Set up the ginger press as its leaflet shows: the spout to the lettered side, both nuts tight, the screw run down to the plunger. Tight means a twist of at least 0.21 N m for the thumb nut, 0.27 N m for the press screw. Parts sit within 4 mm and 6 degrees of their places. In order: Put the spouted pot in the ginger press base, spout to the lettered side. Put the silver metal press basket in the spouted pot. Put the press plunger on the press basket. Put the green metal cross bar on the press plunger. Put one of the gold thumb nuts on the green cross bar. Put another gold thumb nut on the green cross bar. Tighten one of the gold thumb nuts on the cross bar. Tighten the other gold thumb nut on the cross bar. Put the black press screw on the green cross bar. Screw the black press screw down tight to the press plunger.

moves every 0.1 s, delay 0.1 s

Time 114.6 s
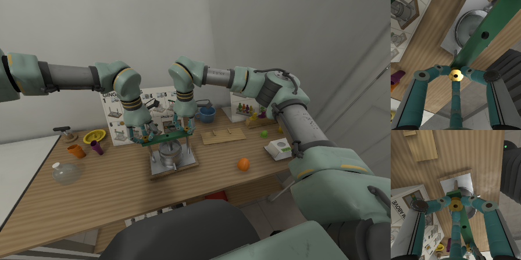C544 R487595354500600500438500422023t500481646i516510646m483510646e555545338 L445595340500600499595500470023t500519646i518490646m483490645e400517289 E484543

R500498498500568500500 L500499498500566500500
R500498498500568500500 L499499498500566500500
R500498499500566500500 L499499498500564500500
R500498498500559500500 L500499499500557500500
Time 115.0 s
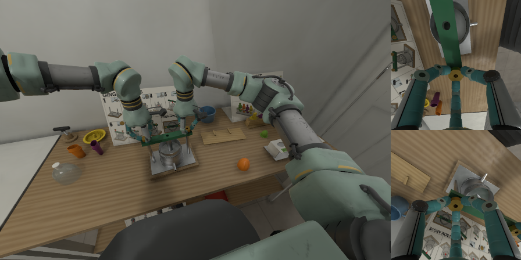C544 R487595354500600500400500491023t500481646i516510646m483510646e554550338 L445595340499600500546500411023t500519646i518491646m483490645e399517289 E484543

R500498498500548500500 L500499499500546500500i484509491m514508492
R501498498500530500500 L500498499500529500500
R501498498500515500500 L500498499500514500500
hold
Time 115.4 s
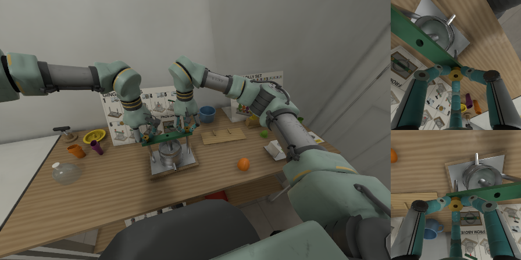C544 R487595354500600500409500542023t500481646i516510646m483510646e553553338 L445595340499600500498500400023t500519646i518490646m483491645e399517289 E484543

hold
L500498498500500500500
R500498498500498500500t500509496i488492494m511492495 L500498498500499500500t500491496i489507494m511505495
R500498498500492500500t500503499i496497499m504497499 L500498498500493500500t500497499i496502499m504502499e504499502
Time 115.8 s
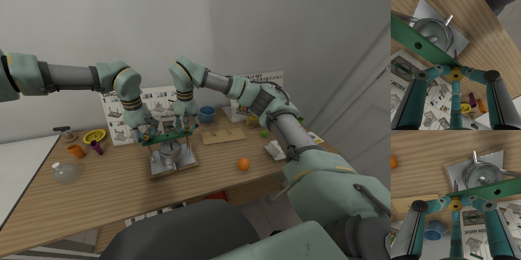C544 R487595354500600500410500544023t500481646i516510646m483510646e553553338 L445595340499600500496500400023t500519646i518490646m483491645e399517289 E484543

R500498498500483500500t500499500i501500500m499500500 L500498498500484500500t500501500i501500500m499500500
R501498498500465500500t500498500i502501500m499501500 L500499498500467500500t500502500i502499500m498499500
R501498499500448500500t500497499i503501499m498502499 L500499499500451500500t500503500i502498500m497499500
R501498499500437500500t500496500i504501500m497503500 L500499499500439500500t500504500i503498500m497499500
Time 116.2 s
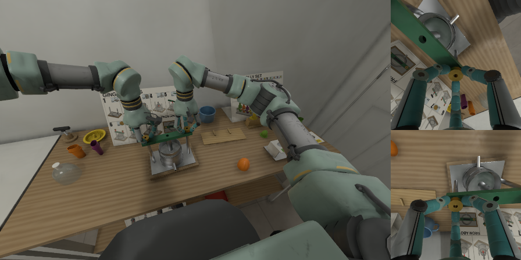C544 R487595354500600500401500511028t500478646i518512646m480511646e554550338 L445595340500600500529500404028t500522646i520490646m481489646e400517289 E484543

R500499499500433500500i503501500m497502500 L500499499500434500500i502498500
R500499499500432500500i503502500e500487499 L500499498500433500500
R500499499500431500500t500498500i503502500m498501500 L500499498500433500500t500502500i501499500m498499500
R500499499500431500500 L500499498500433500500t500502500i502499500m498499500
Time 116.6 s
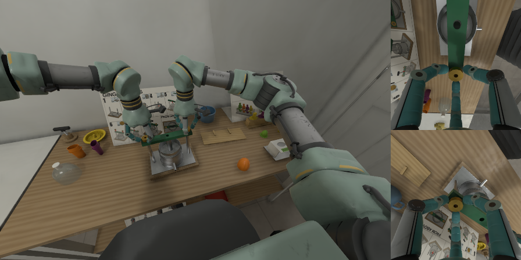C544 R487595354500600500417500444034t500475646i521513646m478513646e554546338 L445595340500600499583500444033t500525646i522488646m479488646e400517289 E484543

R500498499500431500500t500498501 L500498499500433500500
R500498498500431500500i501500501 L500499499500433500500t500502500m498499500
R500498498500431500500 L500499499500434500500e502499502
R500499498500431500500 L500499498500434500500i500499501m499499501
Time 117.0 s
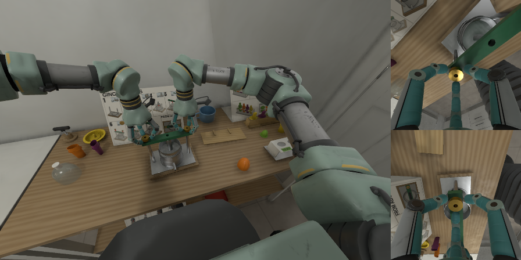C544 R487595354500600500495500400038t500473647i524514647m477513646e555539337 L445595340501600499596500530038t500527646i524487646m476487646e399517289 E484543

R500499499500432501500e499492499 L500498498500433501500
R500499499500432501500 L500499498500433501500
R500498499500432501500 L500499499500433501500
R500498499501431500500 L501499499501433500500
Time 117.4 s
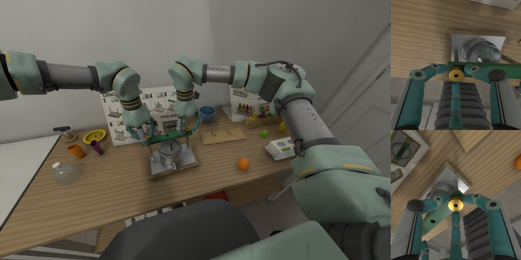C544 R487595354500600500569500427038t500473647i524514647m477513646e555536336 L445595340500600499546500589039t500528646i524486647m476486647e400517289 E484543

R500498499500431500500 L501498499501433500500
R500499498500431500500 L500499498501433500500
R500499499500431500500 L500499498500434500500
R500499499500431500500 L500499499500434500500
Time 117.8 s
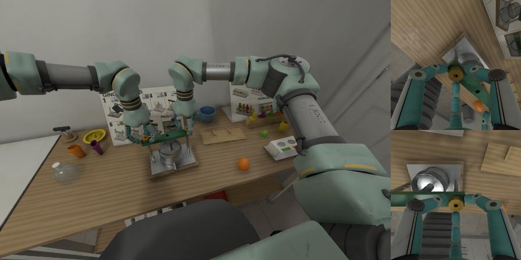C544 R486595354500600500600500501038t500473647i524514647m477513646e555532336 L445595340500600501469500595039t500528646i524486647m476486647e399517289 E484543

R501499498500431500500 L500499499500433500500
R501498499500431500500 L500498499500433500500
R501498498500431500500 L500499499500433500500e504499502
R500498499500432500500 L501498498500433500500
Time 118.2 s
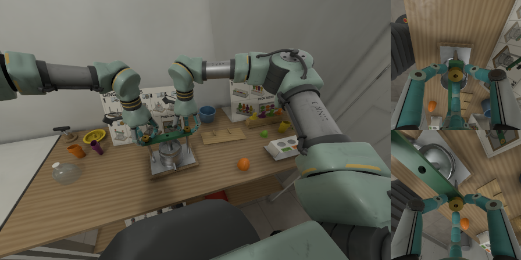C544 R487595354500600500567500574038t500473647i524514647m477513646e554529335 L445595340500600501410500544039t500528646i524486647m476486647e399516289 E484543

R500498499500432500500 L501499499500433500500
R500499499500432500500 L500498499500433500500
R500499498500433500500 L500499499500435500500
R500499499500440500500 L500499499500442500500
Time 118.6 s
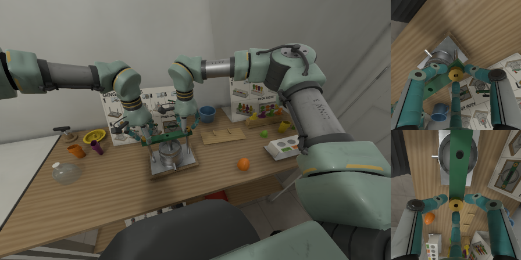C544 R487595354500600500503500600038t500473647i524514647m477513646e554527334 L445595340500600500403500477039t500528646i524486647m476486647e400516289 E484543

R500499499500451500500 L500499498500453500500
R500499499500469500500 L500499498500470500500
hold
hold
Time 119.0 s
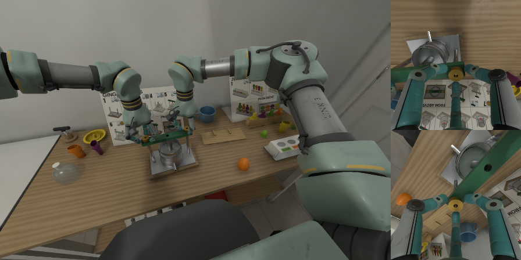C544 R486595354500600500450500587038t500473647i524514647m477513646e553525334 L445595340499600500428500431039t500528646i524486647m476486647e400516289 E484543

R501498498500499500500
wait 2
R500499499t500505500i496497500m503498501 Lt500497501i496503500m504503500
Rt500511500i491494500m509495501 Lt500489501i495503500m510506500
Rt500507497i491495496m507496497 Li495503500m507504500
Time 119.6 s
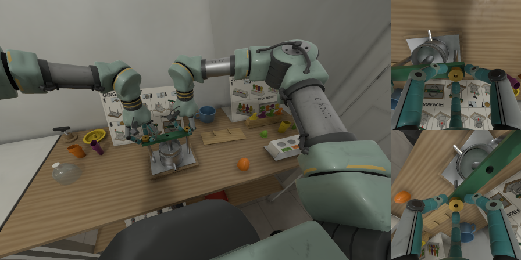C544 R487595354500600500450500586035t500475647i522513647m478513647e553525334 L445595340499600500428500430036t500526647i522487647m477487647e400516289 E484543

Rt500503500i497499500m502499500 Lt500494500i495503500m506503500
Rt500504498i495497498m504497498 Lt500499499i495503499m502501499
Rt500513496i485492494m515492494 Lt500491496i490506495m511507495
Rt500521490i475485485m526485485 Lt500485493i484509491m517510490
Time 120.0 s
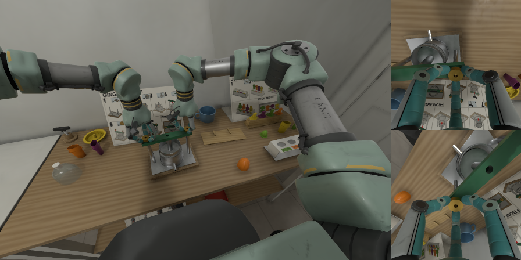C544 R487595354500600500450500586026t500480646i518510647m482510646e553525334 L445595340499600500428500430026t500520647i519489648m482490648e400516289 E484543

Rt500526486i469482478m531482479 Lt500486494i486508492m516509491
R500498499500502500500t500524487i471483480m528483481 L500498499500502500500t500488494i487507493m515509492
R500498498500514500500t500520489i474486483m524485484 L500498499500513500500t500488495m514509493
R500498499500528500500t500515493i481491489m518489490 L500498499500527500500
R501498499500545500500t500514493i481492490m517489490e500509503 L500498499501544500500i486508493m515510492
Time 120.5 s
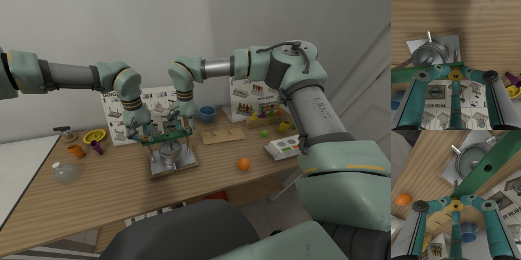C544 R487595354500600500462500592022t500482646i518508646m483510646e553525334 L445595340499600500420499440023t500519647i518490647m483490647e400516289 E484543

R501498499500557500500t500514494m517489491 L500498499501555500500
R501498499500565500500m516489491 L500498499500562500500
R500499498500567500500t500514494i481491490 L500498499500565500500
R501499498500568500500t500516493i480490489m518488490 L501498499500566500500
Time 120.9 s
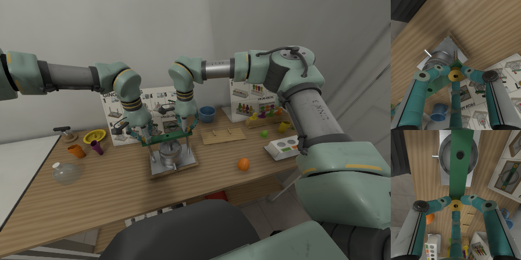C544 R487595354500600500532500595023t500481647i518509647m483510646e554529335 L445596340500600500400500505023t500519647i517489647m483490647e400516289 E484543

R501499498500568500500t500517492i478489488m520487488 L501498499500566500500t500486493i485510491m518511490
R501499498501568500500t500518491i476488486m522485487 L501498499500566500500t500484493i483511490m519512489
R501499498500568500500m521486487 L501498499500566500500t500484492i482511489m520512488
R501498498500568500500i477489487 L501498499500566500500
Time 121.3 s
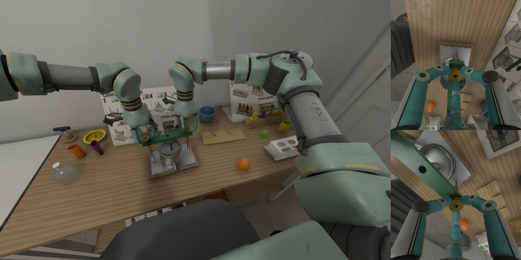C544 R487595354500600500586500552022t500481646i518509646m483510646e555530335 L445596340500600500426500567023t500519647i518490646m483490647e400517289 E484543

R500498498500568500500 L501498499500566500500m520513488
R500498498500568500500 L501498498500566500500
R500499498500568500500 L501498498500566500500t500484492i481511489m521513487
R501499498500568500500e498514503 L500498498500566500500
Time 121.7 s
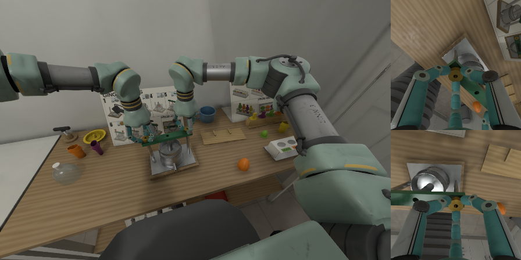C544 R487595354500600500593500464022t500481646i517509646m483510646e555534336 L445596340500600500505500600023t500518646i517490646m483490647e399517289 E484543

R500498498500568500500t500517491m520486487 L500498498500566500500
R500499498500568499500 L500498498500566500500
R500498498500568499500 L500498498500566500500
R500499498500567500500 L500498498500566500500
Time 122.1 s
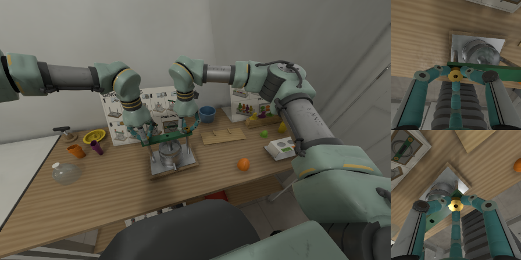C544 R487595354500600500539500408022t500481646i517509646m483510646e555538336 L445596340500600500574500568023t500518646i517490646m483490647e399518289 E484543

R500498498500567500500 L500498498500566500500
R500499498500568500500 L500498498500566500500
R500498498500568500500t500518491i476489486m521485487 L500498498500566500500
R499498498500568499500e495517502 L500498498500566500500
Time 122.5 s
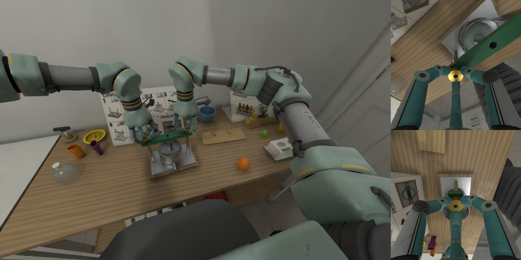C544 R487595354500600500460500408022t500481646i517509646m483510646e555542337 L445596340500600499600500496023t500518646i517490646m483491647e399518289 E484543

R500498498500568499500t500516493i479491489m519487489 L500498499500566500500t500486493i484510491m518512489
R499499498500568500500t500513494i483492491m515489491 L499498499500566500500t500488495i487508493m516510491e503499501
R500499498500567500500 L499498499500565500500
R500499498500561500500 L499498498500559500500m517509491
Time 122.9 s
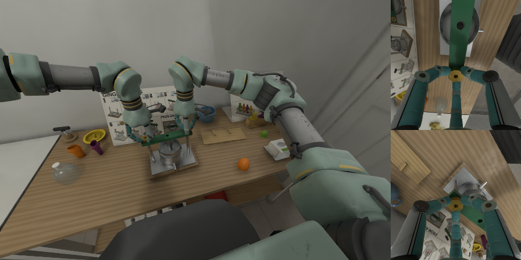C544 R487595354500600500406500465023t500481646i518509647m483510646e554548338 L445595340500600499568500427023t500519647i516489646m482492647e400517289 E484543

R500499499500554500500t500515493i480492490m516487490 L499498498500552500500t500485493i486510492m520509489
R500499498500546499500t500516492i478492488m517483488 L499498498500544500500t500484493i486512492m523509488
R500498498500539500500t500518491i475492486m517480487 L498498499500538500500t499483492i485513491m525509487
R500498498500531500500i474493486m516479487 L498498499500531500500t499483492i487514491m526508487
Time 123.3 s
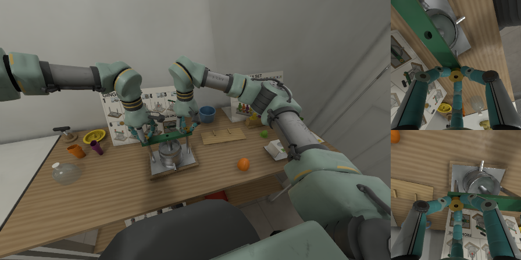C544 R487595354500600500401500517023t500481646i519506646m486514646e553550338 L445596340499600499524500403023t500519647i514488646m480494647e400517289 E484543

R500498498500525500500i473495486m515477487 L499498499500524500500t499483492m525505488
R500498498500516500500m514476487 L500498499500515500500t499484493i488517491m523501489
Lt499485493i490518491m523499490
Ri472497486m512474487 Lt499486494i492519492m522497491
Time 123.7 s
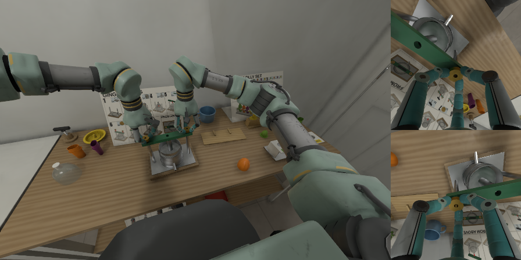C544 R487595354500600500410500543023t500481646i519506646m487515646e553552338 L445596340499600499497499400022t500518647i514486646m482498646e400517289 E484543

Lt499487494i493520492m522496491
Ri472498487m512473487 Lt499487494i493520492m522495491
Rt500514493i480494490m512480490 Lt499490496i492513495m516500494
Rt500505498i493499498m504494498 Lt500497499i498505499m505499499
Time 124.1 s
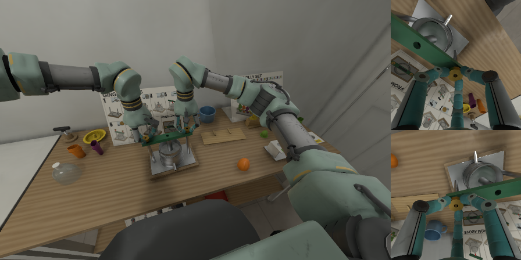C544 R487595354500600500410500543023t500481646i519507646m487514646e553552338 L445596340499600499496499400022t500519647i515486646m482497646e400517289 E484543

Rt500499500i501499500m499500500 Lt500501500i500499500m499500500
Rt500498500i502501500m498501500 Lt500502500i501499500m498499500
Rt500497500i503502500m497501500 L501499499t500503500i503498500m497498500
R500499498t500496500i504502500m496501500 Lt500503499i504498499m497497499
Rt500493500i505505500m491501500 Lt500507499i507499500m494492500
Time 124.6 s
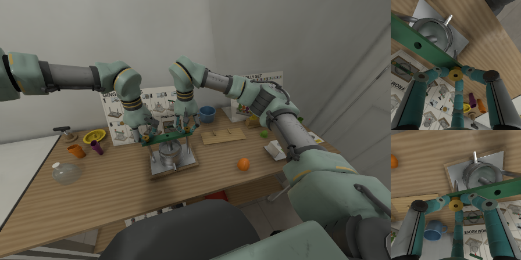C544 R487595354500600500410500544029t500477647i521508647m485517646e553553338 L445595340499600499496499400028t500522647i516485646m479496647e400517290 E484543

Ri504505500m490499500 Lt500505499i506501500m497492500
Ri502505500m493498500 Lm498493501
Lt500501500i502502500m500496500
Ri500502500 L500499498501499500500m501498500
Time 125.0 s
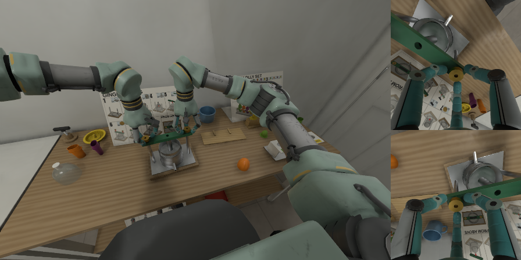C544 R487595354500600500410500544041t500471647i525513647m476516646e553553338 L445595340499600499496499400038t500527646i523485646m475488647e400517290 E484543

L500499498501494500500i501501500
L500499499500485500500m500499500
L500498499500468500500m500499500
L500499499500453500500
